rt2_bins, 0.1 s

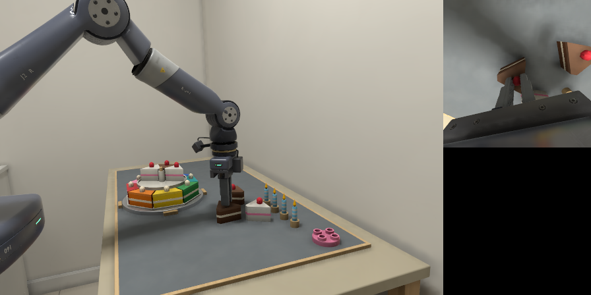R 598 183 63, 0 0 -100, 42 91 0, 16. Base. Camera 484 -577 348, 14 97 -19, 99 -15 -5

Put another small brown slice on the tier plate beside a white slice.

0 128 128 128 128 128 128 225 128 128 128
